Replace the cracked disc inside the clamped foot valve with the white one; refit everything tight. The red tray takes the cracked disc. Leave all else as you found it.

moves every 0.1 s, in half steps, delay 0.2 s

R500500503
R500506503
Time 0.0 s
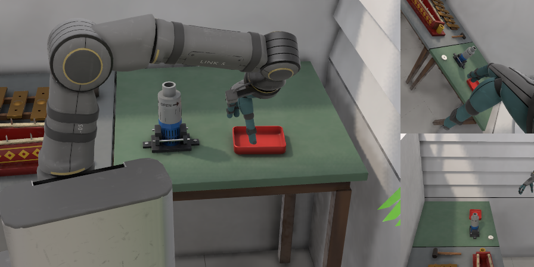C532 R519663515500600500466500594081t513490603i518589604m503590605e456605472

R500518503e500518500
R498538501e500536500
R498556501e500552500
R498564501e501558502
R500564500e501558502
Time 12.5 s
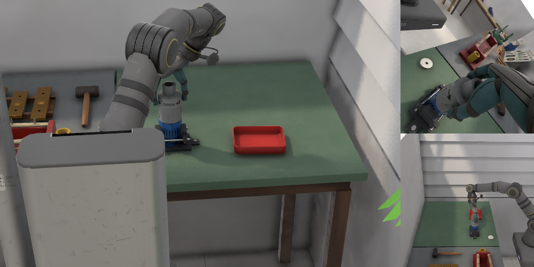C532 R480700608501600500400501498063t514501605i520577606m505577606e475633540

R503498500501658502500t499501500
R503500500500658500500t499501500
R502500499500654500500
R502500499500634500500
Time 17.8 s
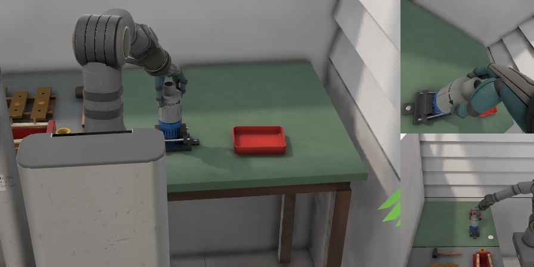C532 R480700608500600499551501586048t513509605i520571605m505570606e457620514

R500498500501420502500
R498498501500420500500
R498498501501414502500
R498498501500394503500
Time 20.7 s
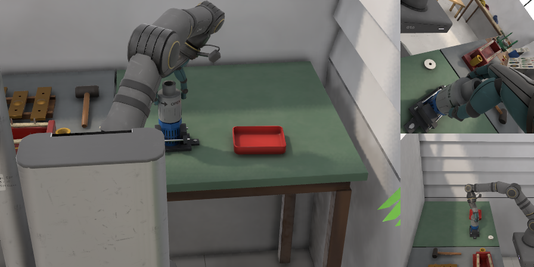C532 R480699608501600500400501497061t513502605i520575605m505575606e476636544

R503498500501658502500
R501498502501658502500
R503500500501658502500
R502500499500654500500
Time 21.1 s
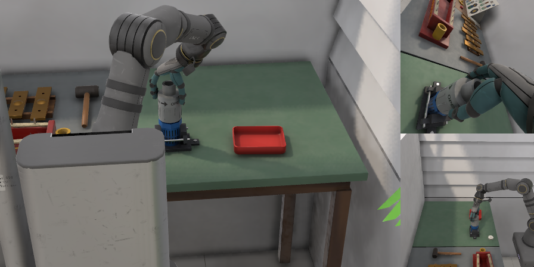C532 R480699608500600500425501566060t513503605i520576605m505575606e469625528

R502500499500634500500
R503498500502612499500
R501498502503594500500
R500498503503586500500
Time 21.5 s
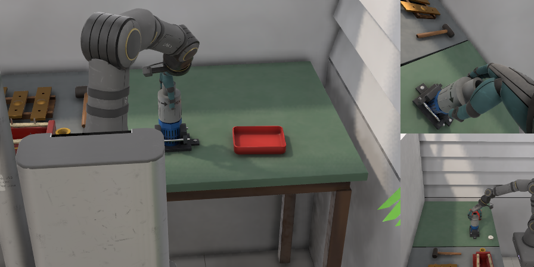C532 R480700607500600498499502600060t513503605i520576605m505575606e460620516

R498498504503584500500
R499498506502584499500
R501498504502584499500
R503498503502594499500
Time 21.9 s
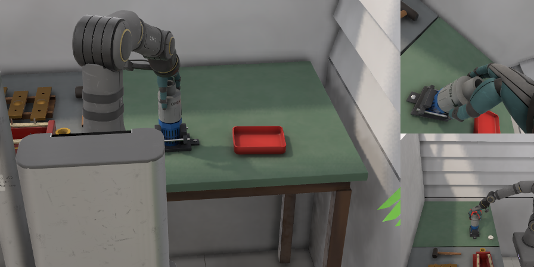C532 R480700607499600498538502593060t513503605i520576605m505575606e458620513

R505496503502616499500
R504496505503638497500
R505496503502652496500
R503498503502658496500
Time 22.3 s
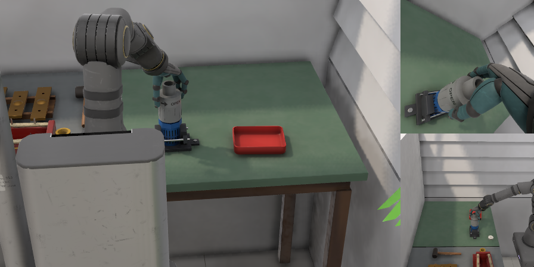C532 R480699608498600499582502557060t513503605i520576605m505576606e457621519

R500500500500660497500
R499500498500660497500
R499500498499658498500
R500500497497650500500
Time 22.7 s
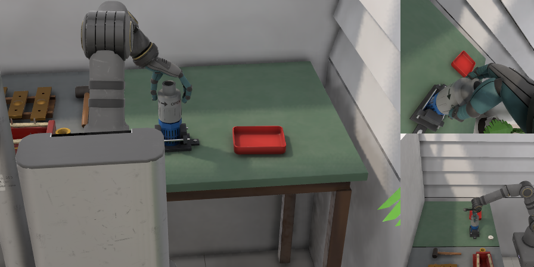C532 R480699608499600501597501474060t513503605i520576605m505576606e457628537

R499500498497634500500
R500500497497604500500
R500500500499562498500
R500500500500530500500
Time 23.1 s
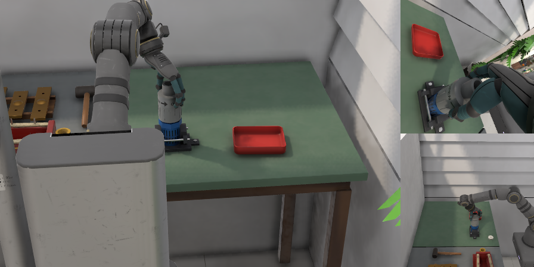C532 R480699608500600500552500415060t513503605i520576605m505576606e459639552

hold
hold
hold
Rt500501500i500499500m500498500
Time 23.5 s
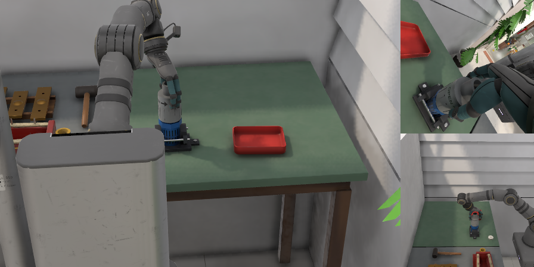C532 R480699608500600500540500408060t513503605i520576605m505576606e460641554

Rt500504500i500496500m500495500
hold
Rt500504500i500496500m500495500
Rt500504500i500496500m500495500
Rt500499500i500496500m500499500
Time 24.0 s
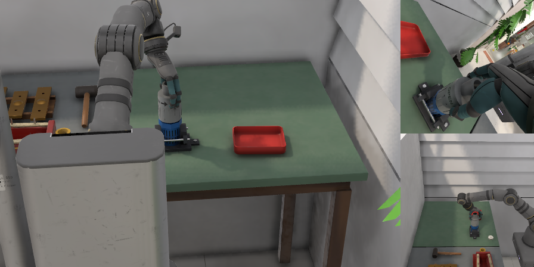C532 R480699608500600500540500408052t513506605i520571605m505570606e460641554

Rt500502500i500499500m500498499
Rt501513499i500495500m500493498
Rt501524497i499490499m500488497
Rt502527496i499488499m500487497
R502498499500496500500t502527495i499486498m500485497
R502498499500472500500
R502498499500440500500e494468468
R503498500500400500500t502527495
R501498502500372500500
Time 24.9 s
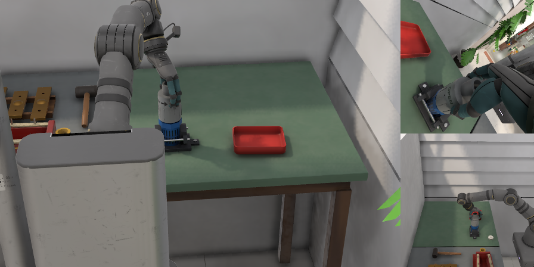C532 R480699608500600500551500414049t513508605i520569605m505569605e459639552

R501498502500352500500
R501498502500344500500
R501498502500340500500
R500498503500340500500
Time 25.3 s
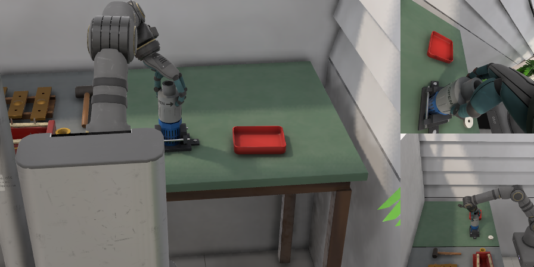C532 R480699608499600500596501470049t512508605i520569605m505569605e457628538

R498498501500340500500
R498498501502344499500
R497498500502362499500
R497498500502384499500
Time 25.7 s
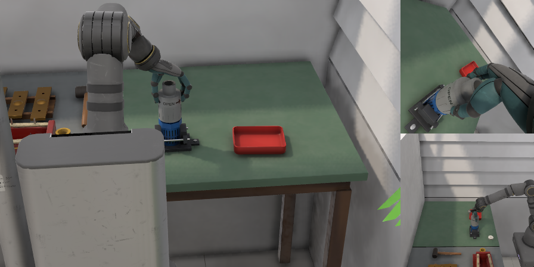C532 R481699608499600499584502554049t513508605i520569605m505569605e457621520

R498498501502404499500
R498498501501412502500
R498498501501416502500
R498498501501416502500
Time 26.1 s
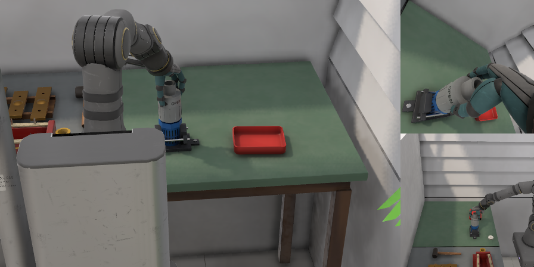C532 R480699608500600499544501590049t513509605i520570605m505570605e457620513

R498498501501416502500
R498498501501408502500
R497498503500386503500
R497498503500364503500
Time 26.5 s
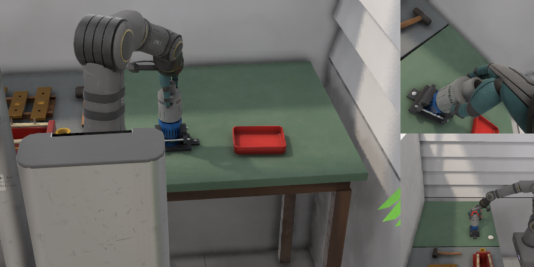C532 R481699608501600499500501600048t513509605i520571605m505570606e459620515

R497498503501348504500
R497498500501342504500
R497498500501340504500
R497498500500340503500
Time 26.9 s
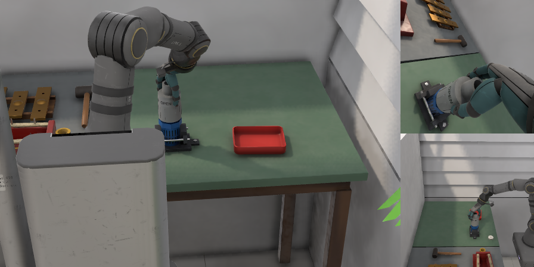C532 R480699608501600500427501568049t513509605i520570605m505570606e467624528

R499498498498340501500
R499498498498346501500
R500498497498364501500
R500498497498392501500
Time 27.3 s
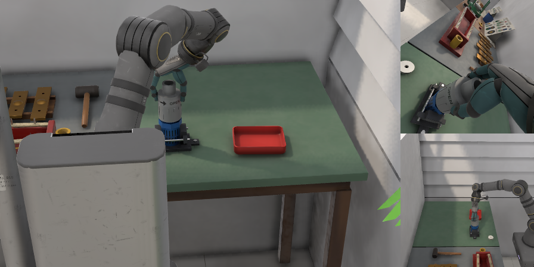C532 R480699608501600500401501487049t512508605i520570605m505569606e475636544

R500498497498432501500
hold
hold
hold
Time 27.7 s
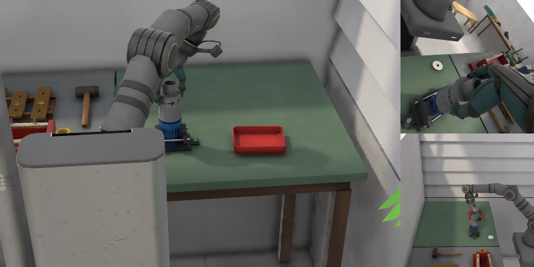C532 R480699608500600500418500443049t512508604i520569605m505569606e476643552

hold
R500498497500504500500t503523496i499488499m500488497
Rt501510499i499495500m500495499
R500498497500508500500t500499500i500501500m500501500
R502498499500512500500
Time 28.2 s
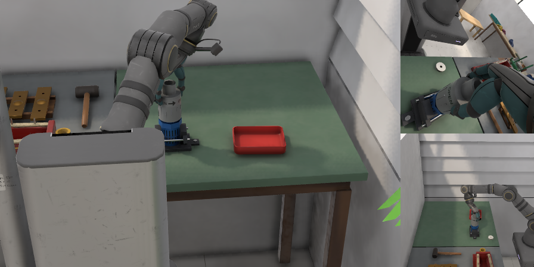C532 R480699608500600500418500442049t512507604i520569605m505569605e476643552

R500498500502538499500t500499500i500502500m500502500
R500500500502568499500t501499500i500503500m500502500
R498498501500604500500t501496500i500505500m500504500
R498498501500632500500i500505500m500506500
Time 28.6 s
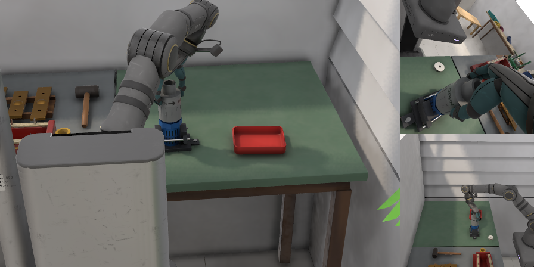C532 R480699608500600500410500456054t512505604i520572605m505572606e476641549

R501498502500648500500t501498500i500502500m500504500
R501498502500656500500m500501500
R503498500501658502500t500501500
R503500500501658502500t500501500
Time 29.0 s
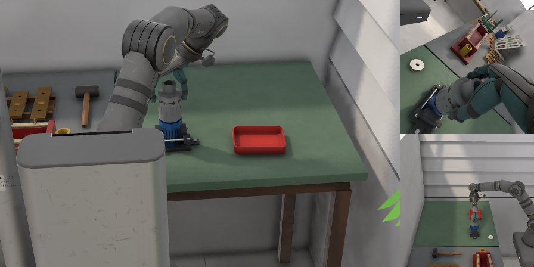C532 R480699608501600500404501529061t513502604i520576605m505576606e473630536

R502500499501658502500
R503500497500654500500
R502500499500634500500
R503498500503612500500
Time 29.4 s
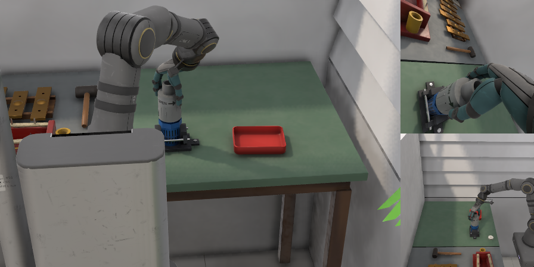C532 R480699608500600499450501587060t513503604i520576605m505576606e463621521

R500498503503594500500
R500498503503586500500
R498498504503584500500
R501498504502584499500
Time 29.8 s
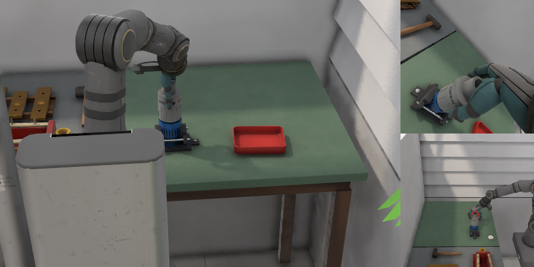C532 R480699607500600499511501599060t513503604i520575605m505576606e458620514

R501498504502584499500
R504498505502594499500
R504496505502616499500
R505496503503638497500
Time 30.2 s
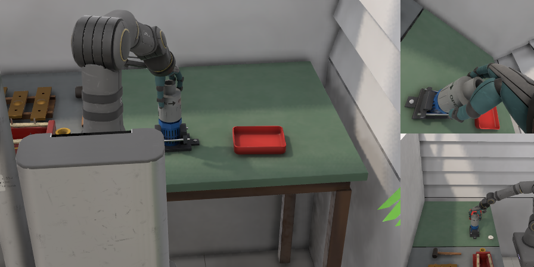C532 R480699608499600498558502581060t513503604i520575605m505576606e457620515

R503496503502652496500
R504498502502658496500
R500500500500660497500
R502500499499660498500
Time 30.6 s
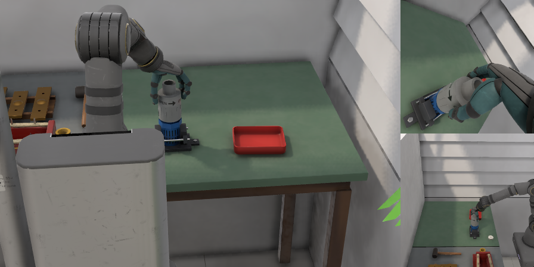C532 R480699608499600500598501518060t513503604i520575605m505576606e457623528

R500500497499658498500
R499500498499650498500e517574602
R499500498499632498500
R499500498497604500500
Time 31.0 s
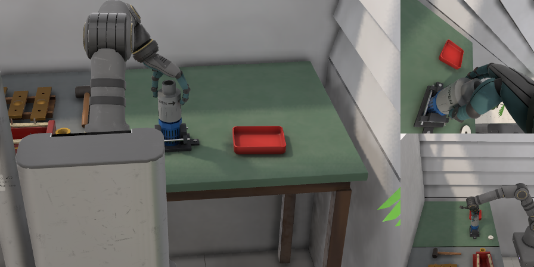C532 R480699608500600501577501436060t513503604i520575605m505576606e458633546

R502500499498564501500
hold
R500498500500510500500
hold
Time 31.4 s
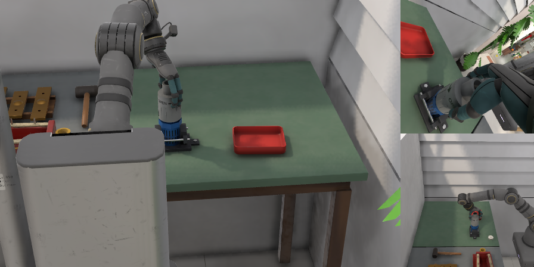C532 R480699608500600500542500409060t513503604i520575605m505576606e461640554

hold
Rt500503500i500498500m500498500
Rt500506500i500495500m500495500
Ri500495500
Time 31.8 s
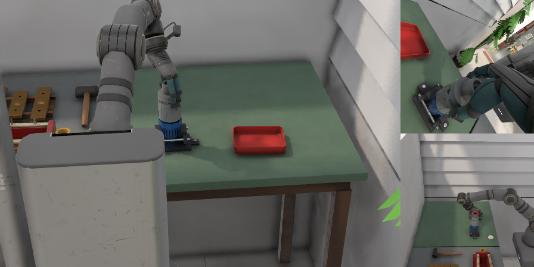C532 R480699608500600500540500408059t513503604i520575605m505575606e460641554

Rt500505500i500495500m500495500
Rt500500501i500499500m500495500
Rt500501500m500499499
Rt500511500i500495500m500496499
Rt501522497i499490499m500492498
R500500500500496500500t502528495i499486499m500487497
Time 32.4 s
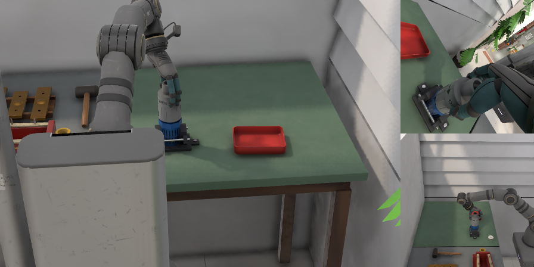C532 R480699608500600500540500409049t513508605i520571605m505570605e461641554

R502500499500472500500
R502500499500440500500t502527494i499486498m500487497
R503500500500400500500
R503500500500372500500
R503498500500352500500
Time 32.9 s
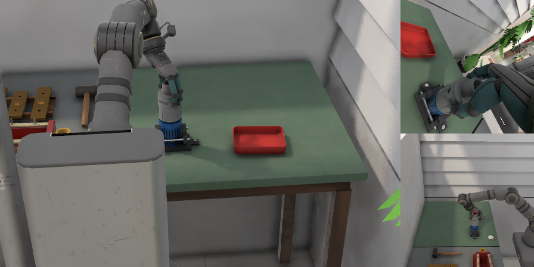C532 R480699608500600500562500421048t513509604i520570605m504569605e459637550

R501498502500344500500
R501498502500342500500
R501498502500340500500
R498500501500340500500
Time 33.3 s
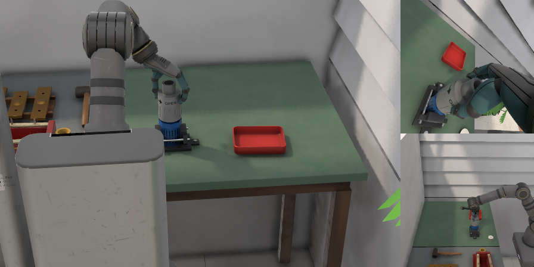C532 R480699608499600500600501503048t512508604i520570605m504569605e457625534

R498500501500342500500
R498500501500362500500
R498500501502384499500
R498500501503404500500
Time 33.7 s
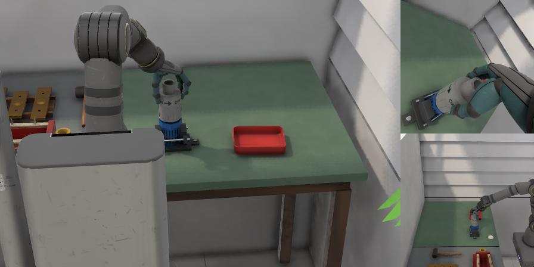C532 R480699608499600499572502570048t513509604i521570605m504570605e457620517

R498500501503412500500
R498500501501416502500
R501500502500418500500
R500500503500416500500
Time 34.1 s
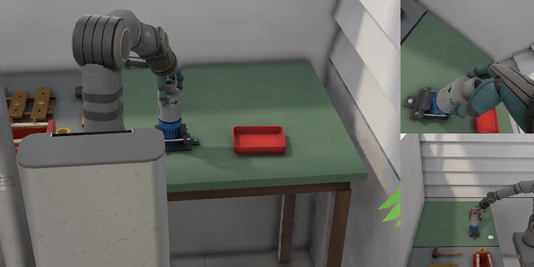C532 R480699608500600499523501597048t513510604i521571605m504570605e458619513

R498500501501408502500
R497500503500386503500
R497498503500364503500
R497498503500348503500t501525495i498484498m501486497
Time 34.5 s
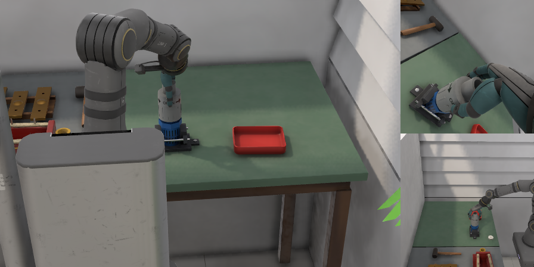C532 R481699608502600499480501598048t513510604i521571605m504570605e460620517

R497498503501340504500
R497498500501338504500
R497496500500340503500
R499496498498340501500t502527495i498486499m501487498
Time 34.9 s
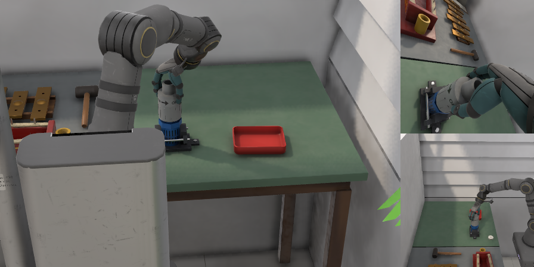C532 R480698608501600500408501540048t512509604i520570605m505569605e470626532

R499494498498348501500
R499494498498364501500
R500492497498392501500
R502494499500432500500
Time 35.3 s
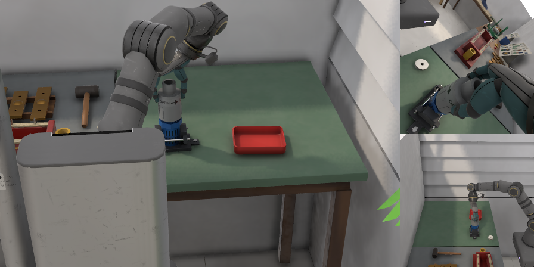C532 R480698608500600500408500461049t512508604i520570605m505569605e476638547

R500496500
hold
hold
hold
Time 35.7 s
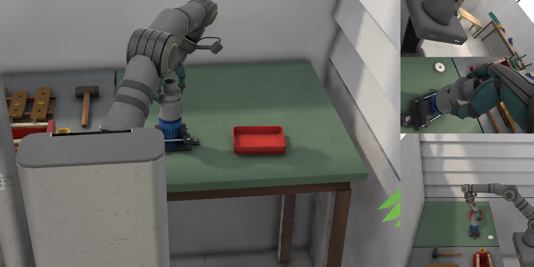C532 R480697608500600500418500442049t512508604i520570605m505569605e476643552

R500478500500518500500
R500454500500538500500
R502428499500572500500
R502412499500600500500
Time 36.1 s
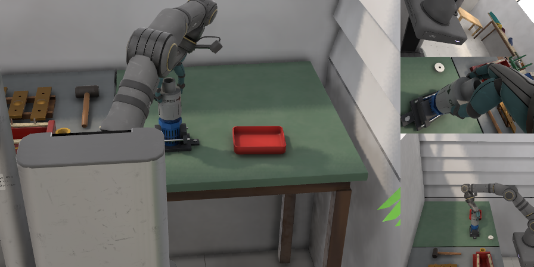C532 R480694608500600500413500451049t512508604i520570605m505569605e476641551

R506400495500620500500
R514396489500628500500
R532424476500632503500
R549466462500632503500
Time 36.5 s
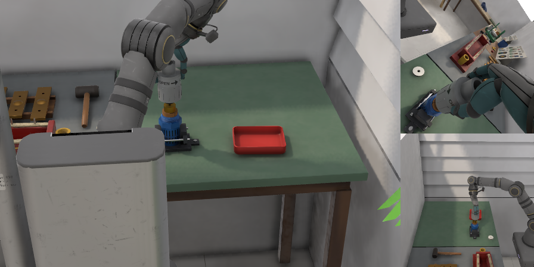C532 R481679607501600500401501513049t512508604i520570605m505569605e474631539

R567530449501632502500
R578580440501632502500t503528494
R581620438500632500500
R580642439500632500500
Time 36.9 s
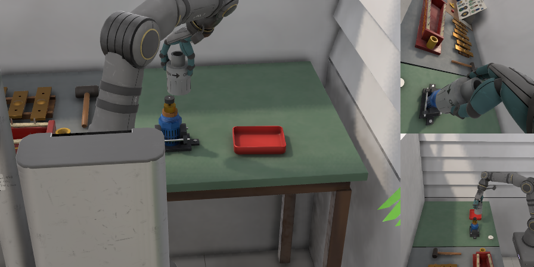C532 R491683599500600500434500575049t513508604i520570605m505569605e467622522

R569652445499632498500
R558652451499626498500
R543634464499604498500
R526608475499576498500
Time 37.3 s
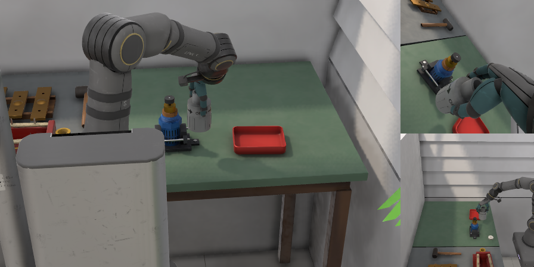C532 R501703592499600500492499600048t513509604i520570605m505569605e462620513

R513576487499546498500
R505552493
R502528499
hold
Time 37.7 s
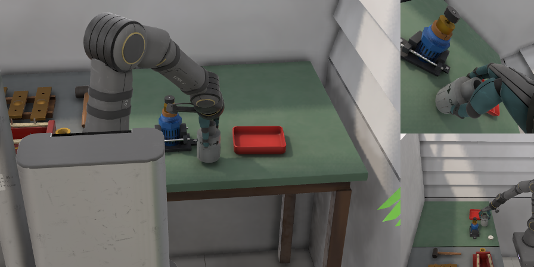C532 R505718589500600500526500597048t513509604i520570605m505569605e464620516

hold
hold
hold
hold
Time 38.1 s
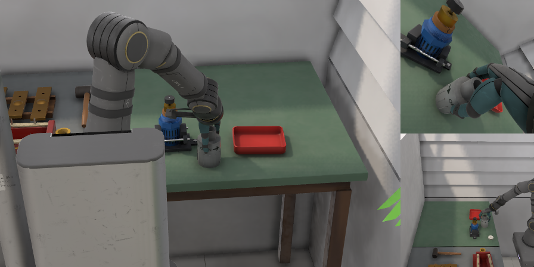C532 R505720589500600500527500596048t513509604i520570605m505569605e464621517

hold
R500500503
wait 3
R500500503500502500500t502521497i499489499m500490498
R501500502500504500500t501507500i500496500m500497500
R501500502500506500500t500499500i500501500m500501500
R500498500500508500500t500499500i500502500
R500490500498516501500t500499500i499502500m500502500
